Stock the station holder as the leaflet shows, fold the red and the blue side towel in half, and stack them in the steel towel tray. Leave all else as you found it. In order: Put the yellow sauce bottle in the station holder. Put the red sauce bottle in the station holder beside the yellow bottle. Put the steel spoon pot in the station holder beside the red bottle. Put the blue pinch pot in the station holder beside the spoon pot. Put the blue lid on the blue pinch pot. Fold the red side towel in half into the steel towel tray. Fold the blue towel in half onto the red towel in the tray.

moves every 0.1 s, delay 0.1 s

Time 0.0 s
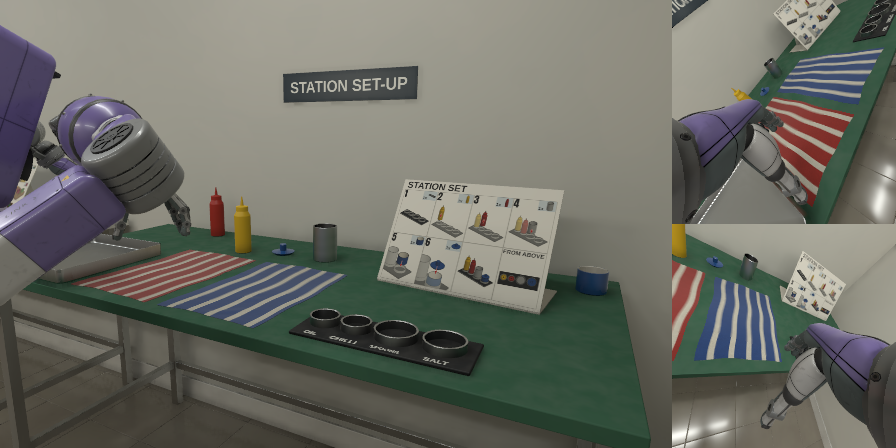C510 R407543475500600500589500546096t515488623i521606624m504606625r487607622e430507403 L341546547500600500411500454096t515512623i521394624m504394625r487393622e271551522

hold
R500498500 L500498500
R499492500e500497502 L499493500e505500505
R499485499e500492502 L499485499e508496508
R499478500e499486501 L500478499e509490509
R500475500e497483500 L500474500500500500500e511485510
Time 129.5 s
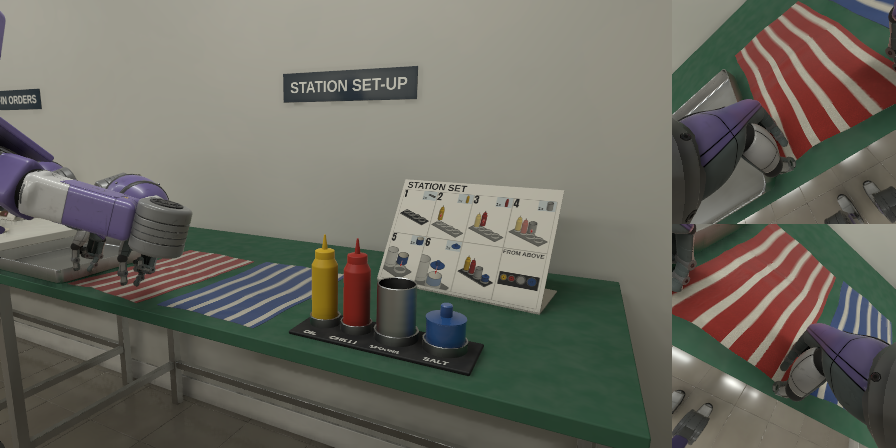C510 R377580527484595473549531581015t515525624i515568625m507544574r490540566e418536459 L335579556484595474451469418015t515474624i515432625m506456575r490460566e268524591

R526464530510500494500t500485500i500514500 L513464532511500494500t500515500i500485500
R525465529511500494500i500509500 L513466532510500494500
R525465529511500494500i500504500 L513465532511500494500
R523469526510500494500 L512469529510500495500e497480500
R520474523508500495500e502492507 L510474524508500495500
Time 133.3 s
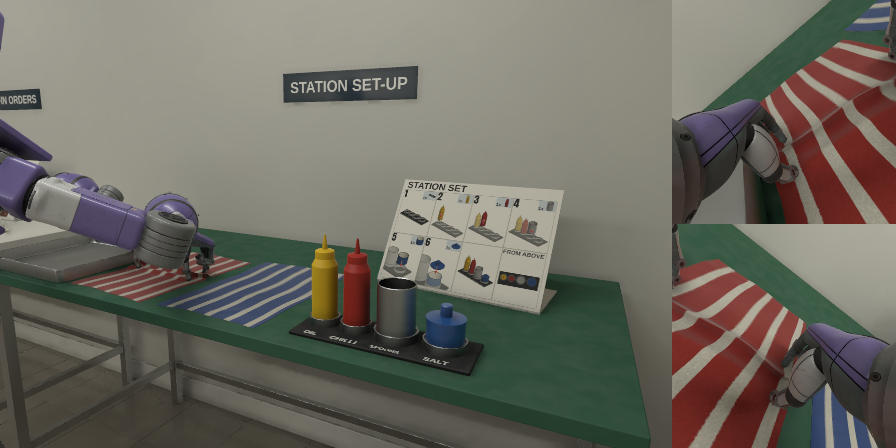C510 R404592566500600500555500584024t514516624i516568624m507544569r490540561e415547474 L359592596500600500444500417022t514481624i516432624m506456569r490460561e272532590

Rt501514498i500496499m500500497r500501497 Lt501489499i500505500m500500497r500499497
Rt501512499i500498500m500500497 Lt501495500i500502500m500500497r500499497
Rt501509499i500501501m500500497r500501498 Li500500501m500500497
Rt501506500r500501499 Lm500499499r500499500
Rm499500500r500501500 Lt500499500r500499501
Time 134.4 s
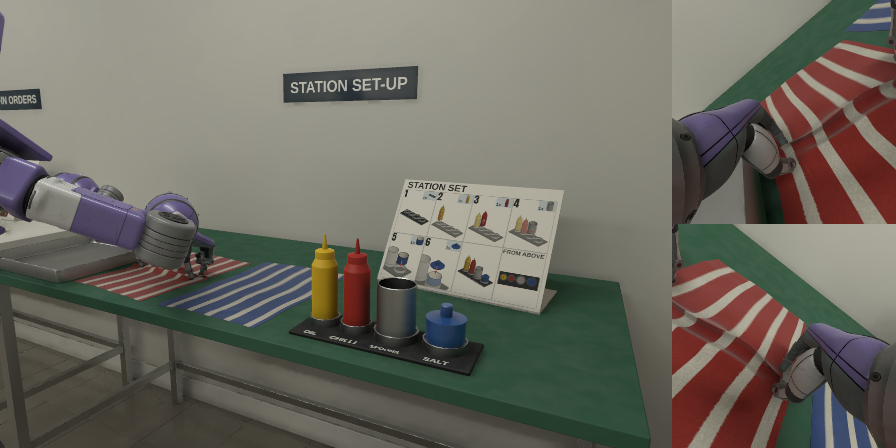C510 R404592567500600500555500584006t515530623i517558623m506544565r490542558e415547474 L359592596500600500444500417008t515471624i516440623m507457570r490459562e272532590

Rt501509498i500497500r500500498 L500503502t501490498m500500497r500500497
Lt501491498i500504499m500500497
Rt500507499i500497500 Lm500500497r500499497
Rt500508498i500496499 Lt501492498i501504499m500500497
Ri501495499 Lt501491498i501505499r500499498
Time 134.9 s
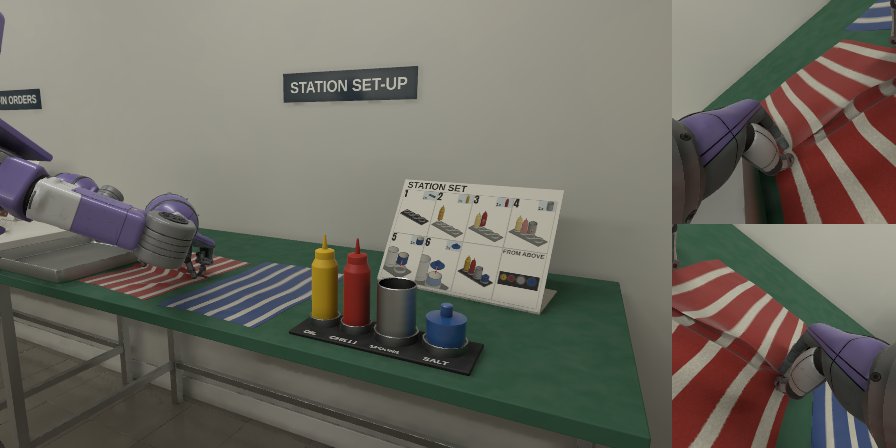C510 R404592567500600500555500584000t516535623i517555623m506545563r490543556e415547474 L359592596500600500444500417000t515466623i516444623m507457566r490459558e272532590

Rt501508498 Lm500499498r500499498
Ri501495498
Rt501508498i501494498 Lt501491497i501505498m500499499r500499499
Lt501491497i501506498m500499499
hold
Rt501508498
hold
Rt501509498
hold
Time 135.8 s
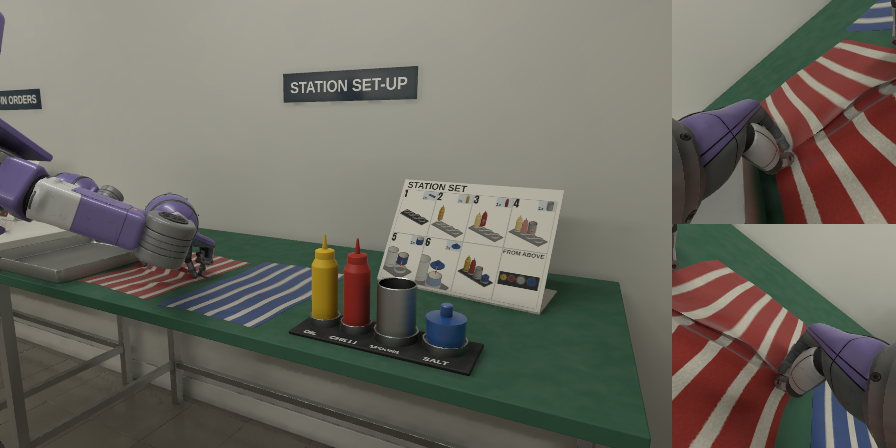C510 R404592567500600500555500584000t515537623i517555624m506545563r490543556e415547474 L360592596500600500445500417000t516464623i517445623m507455562r490457556e272532590

hold
Rt501509497i501493498
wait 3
R501498501i500493497 L500498501
R501491501 L500491501e500491502
R500481501t501509497 L500480501t500492498
R500472501500501500500 L500472500
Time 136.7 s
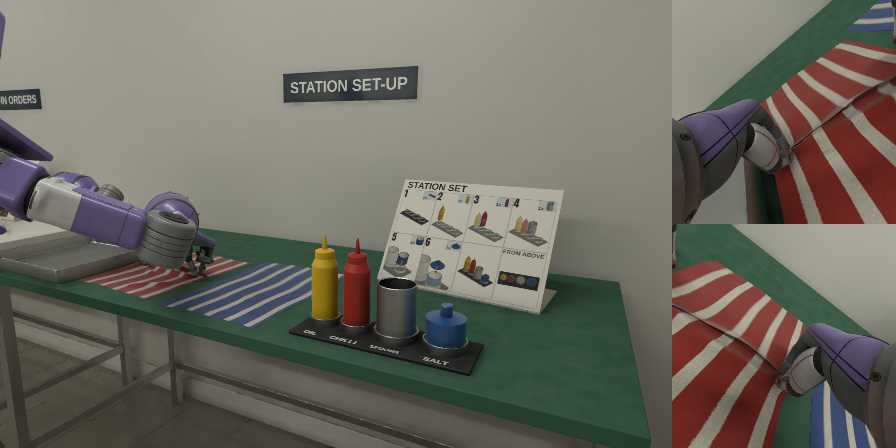C510 R404590567500600500555500584000t515539623i517554623m506545563r490543556e415546474 L360590597500600500445500417000t516461622i517446623m507455562r490457556e272529590

R500474501 L500474500
R500483501 L500483500
R500492500 L500492501
R500497500 L500497500
L500500500
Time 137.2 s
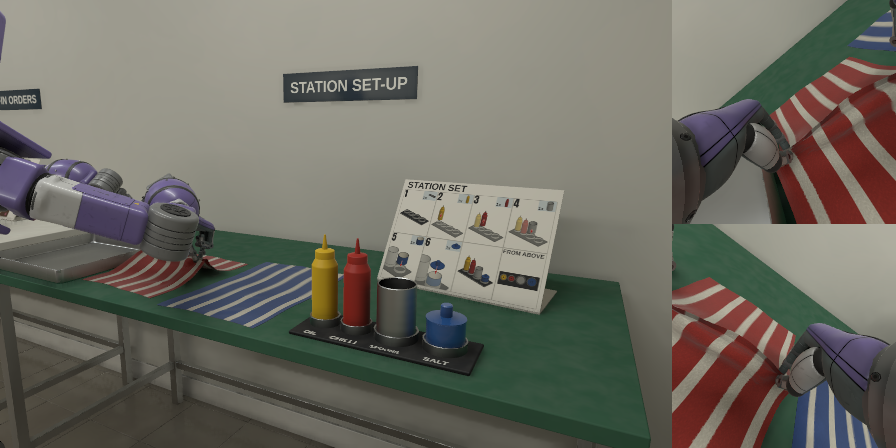C510 R404581567500600500555500583000t514539623i517554623m506545563r490543556e416543476 L360581597500600500445500417000t516461623i517445623m507455562r490457556e271526591

hold
R500499500 L500499500
R500495500 L500495500
R500488500 L500488500
R500476500 L500476500e501485501
R500464500 L500464500e501478501
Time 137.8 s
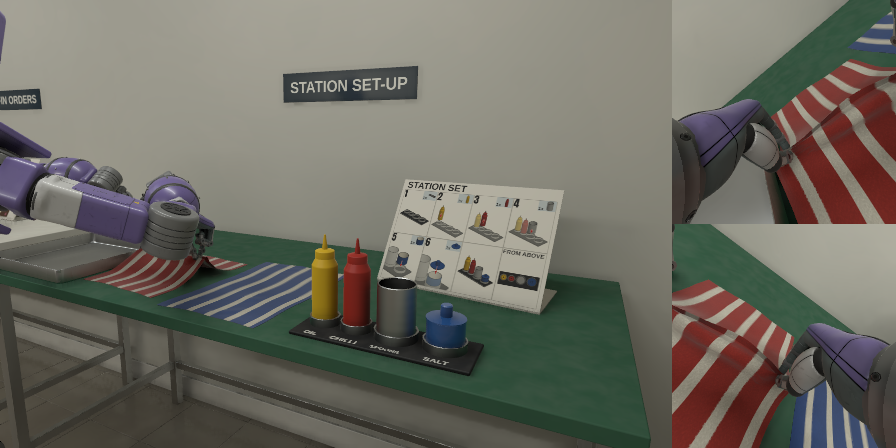C510 R404578567500600500555500583000t514539623i517554623m506545563r490543556e416542476 L360577597500600500445500417000t516461623i517445623m507455562r490457556e271523591

R500454500 L500455500500499500500i500507498e500475501
R500451500e504478511 L500451500e502475499
R500448500 L500448500t501493498i501507498e502473499
R500447500 L501447500i501507498e502473498
R499450500 L500450499e504474497
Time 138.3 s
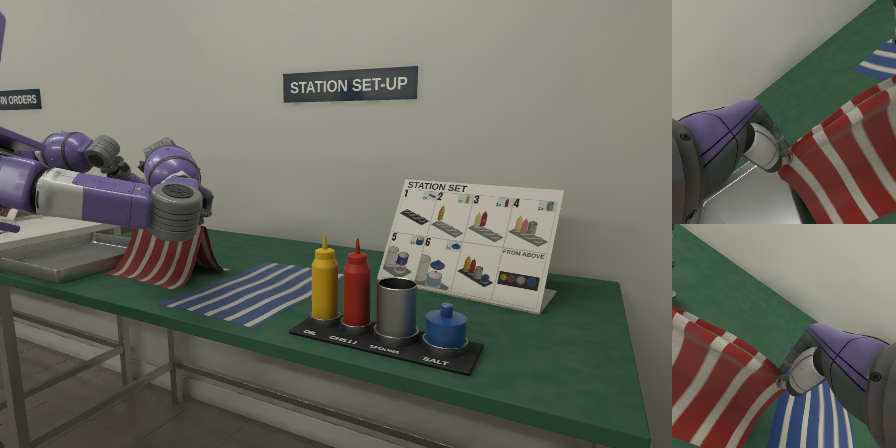C510 R405553567500600500556500583000t514539623i517554624m506545563r490543556e418531482 L360553597500600500446500416000t515461623i516446624m507455562r490457556e272510591

R498449500e501486509 L499449500t501492497i501508497e503474496
R491451500499499499500e497478520 L491451500t501491497e496475497
R480456501499499499500e496471521 L480456500
R464469502e495467519 L464471500500499501500
R452482502500499500500e494466516 L451483500
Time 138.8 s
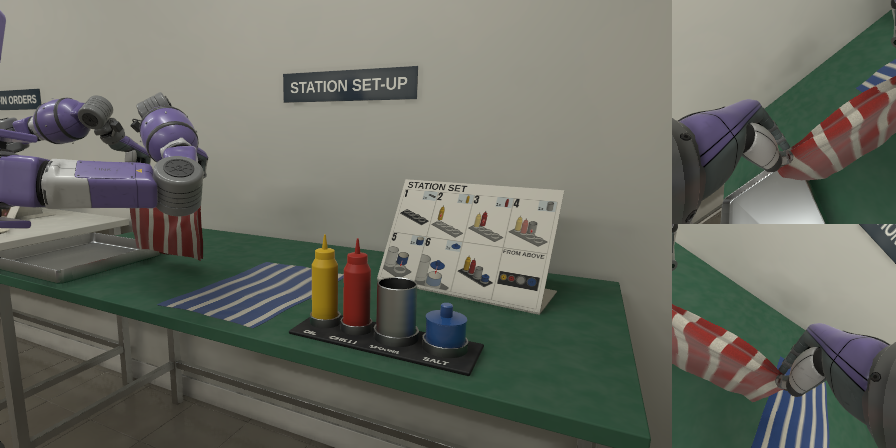C510 R399529568500600500555500584000t514539623i517554624m506545563r490543556e417517491 L354529597500600500446500416000t515461623i516446624m507455562r490457556e266499590

R446495502e492467516 L444495500499499500500
R443500502500499500500 L442499500499499500500
R443501502500499500500 L442501500
R443501502500498501500e481462521 L442501500500499501500
R444501502e478450516 L442501501500498501500
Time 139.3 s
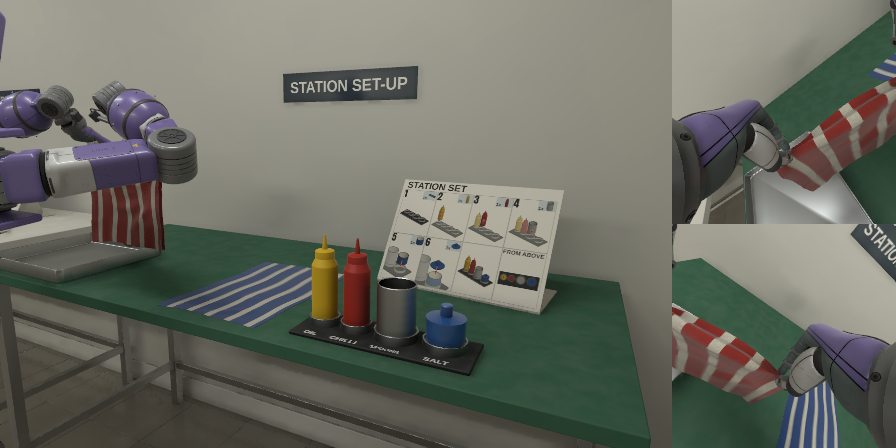C510 R371527570501600500553500585000t514539623i517554624m506545563r490543556e410503504 L325527598500600500447500415000t515461623i516446624m507455562r490457556e238502588

R446499500500499501500e473460521 L444500499
R444501501e468473528 L444502500
R443500503500499500500e464474529 L443500501500499500500
R443501502500499500500 L441502500
R444500501500498500500e460487529 L442500499499498500500
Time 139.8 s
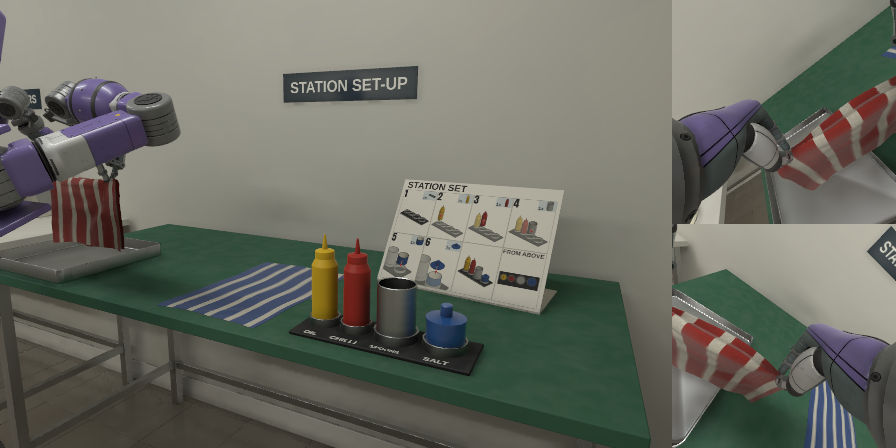C510 R342527571501600500552500586000t514539623i517554624m506545563r490543556e394487517 L296527599500600500449500414000t515461623i516446624m507455562r490457556e211508575

R443501501e455479523 L442501500
R444501502e454479519 L444500500
R451500502500499501500e459487516 L449501500500499501500
R459500501e465494514 L458500500
R471500501e473494508 L470500500
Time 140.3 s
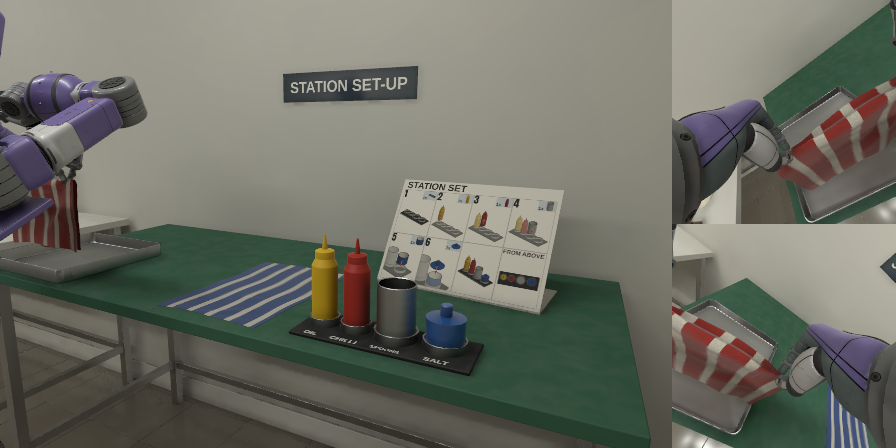C510 R315527573500600500550500587000t514539623i517554624m506545563r490543556e372479528 L268528599500600500451500413000t515461623i516446624m507455562r490457556e192514554

R481500501e482493503 L481500500
R492500501e492495500 L491500500
R498500500
hold
hold
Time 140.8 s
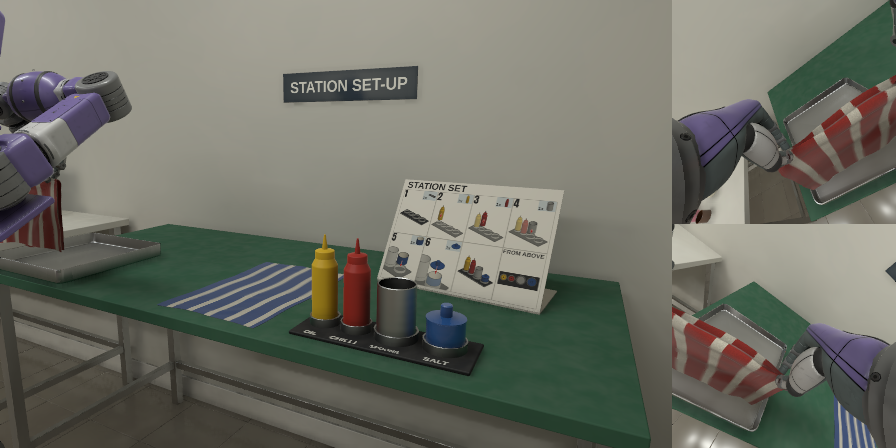C510 R308527574500600500550500587000t514539623i517554624m506545563r490543556e367478529 L261527600499600500451500413000t515461623i516446624m507455562r490457556e190515550

R500505499 L501505499
R501512498500499500500 L501512498
R503522499 L503522500500499499500
R506530502 L505531503
R510534512501500500500 L509534513
